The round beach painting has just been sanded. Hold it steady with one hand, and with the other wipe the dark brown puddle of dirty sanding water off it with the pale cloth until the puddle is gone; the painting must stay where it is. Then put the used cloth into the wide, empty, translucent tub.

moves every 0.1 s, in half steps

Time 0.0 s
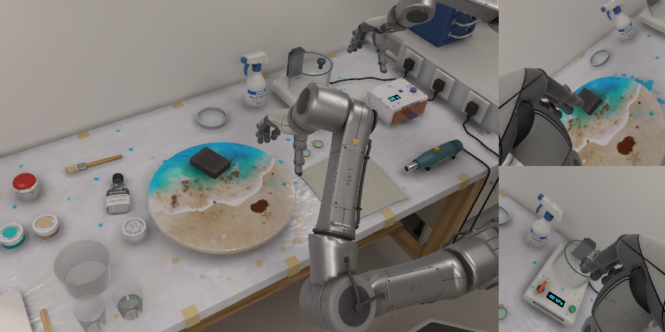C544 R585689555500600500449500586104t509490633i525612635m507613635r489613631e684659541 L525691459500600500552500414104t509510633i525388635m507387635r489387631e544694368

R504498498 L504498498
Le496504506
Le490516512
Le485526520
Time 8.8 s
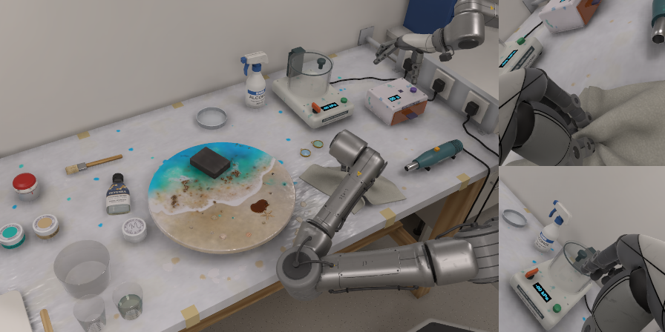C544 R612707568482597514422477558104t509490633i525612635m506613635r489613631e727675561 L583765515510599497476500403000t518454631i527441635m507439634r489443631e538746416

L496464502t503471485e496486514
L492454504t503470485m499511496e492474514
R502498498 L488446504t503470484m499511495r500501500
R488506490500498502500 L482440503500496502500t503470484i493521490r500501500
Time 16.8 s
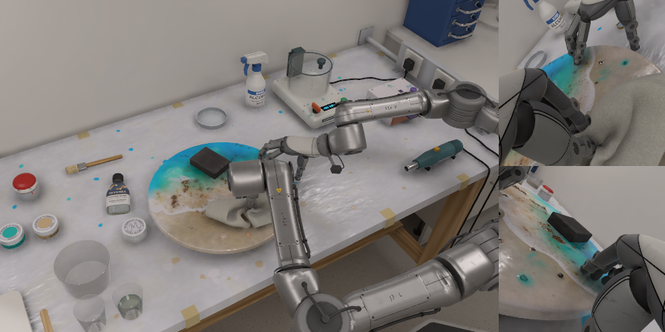C544 R529760517461592510411460523104t509490633i525612635m506613635r489613631e654710533 L507750473500600501501501400000t518455633i526441637m507440636r489449632e540721371

L545500477t504465481
L560500498t504465481
Ri500501499 L565502522t504465481
L557502540t504465481
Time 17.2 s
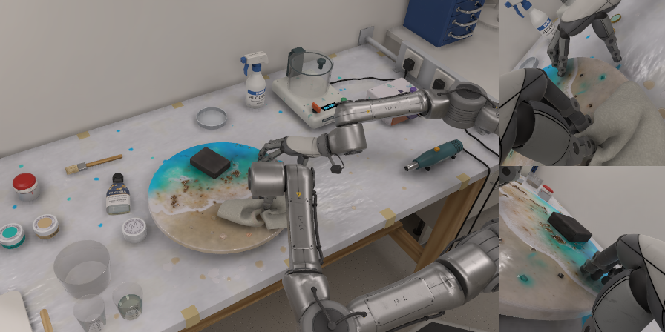C544 R529760516461592510411460523104t509490633i525611635m506613635r489613631e654710533 L519750474499600500501500400000t518455633i526441637m507440636r489449632e542720367

L537502545t504465481
Rm501488502 L511502540t504465481
Ri500503498 L489502522t504465481
Ri500504498 L472500501t504465481
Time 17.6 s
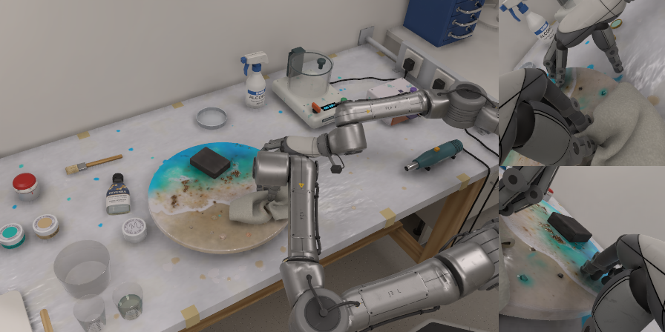C544 R529760517461592509411460523104t509490633i525611635m507613635r489613631e654710533 L520750481500600500501500400000t518455633i526441637m507440636r489449632e539720373

Ri500505498 L461500483t504465481
L455502471t504465481
Ri500506497 L453502465t504465481
L455502465t504465481
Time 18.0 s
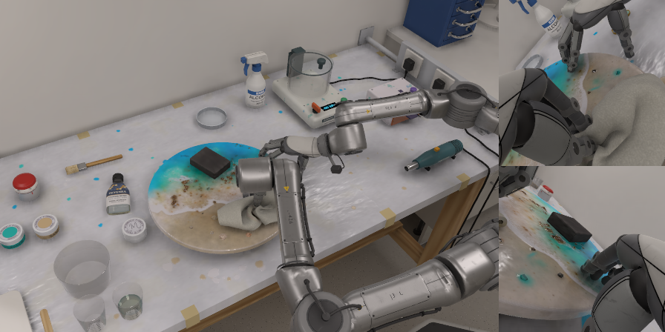C544 R529760517461592510411460523104t509490633i525613635m507613635r489613631e654710533 L510750475500600501501501400000t518455633i526441637m507440636r489449632e540720371

Ri501506497 L463490473t504465481
Ri500502499 L476472485t504465481
Ri501500500 L482452489t504465481
Rm500488501 L476436485t504465481
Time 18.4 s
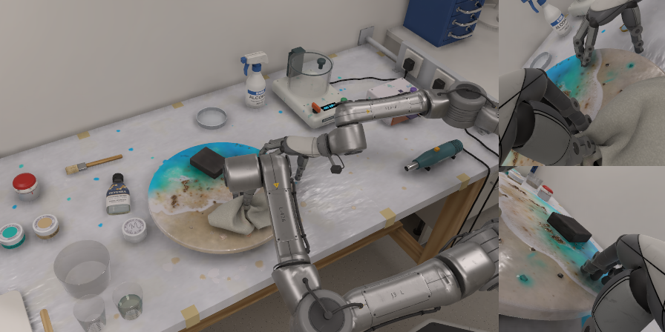C544 R529760517461592510411460523104t509490633i525612635m507612635r489613631e654710533 L504743472500600500501500400000t518455633i526441637m507440636r489449632e540717371

Ri500501500 L465428479t504465481
L453428471t504465481
L445436466t504465481
L443448464t504465481
